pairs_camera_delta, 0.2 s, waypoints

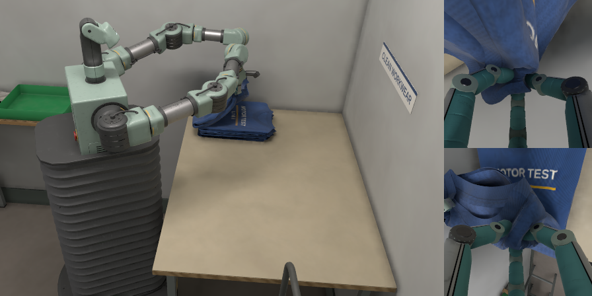R 55 -258 1907, -1 46 89, -56 73 -39, 9, tips 0 -16 144, 5 6 142, -13 4 143. L 67 -357 2046, 0 46 89, -100 -7 3, 7, tips 0 16 144, 18 -3 143, 0 0 144. Base. Camera 1936, 4 -81 -58

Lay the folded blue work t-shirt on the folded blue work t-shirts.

R: position x=+4 y=+1 z=+0 rotation rx=-0.2 ry=-0.1 rz=-0.1 grip=+1 thumb thumb_x=+0 thumb_y=+22 thumb_z=-13 index index_x=-22 index_y=-16 index_z=-19 middle middle_x=+25 middle_y=-10 middle_z=-17 | L: position x=+4 y=+0 z=+1 rotation rx=-0.1 ry=+0.0 rz=+0.3 grip=+7 thumb thumb_x=+0 thumb_y=-19 thumb_z=-11 index index_x=-29 index_y=+10 index_z=-18 middle middle_x=+26 middle_y=+15 middle_z=-25 | base forward=+0 left=+0 turn_left=+0.1
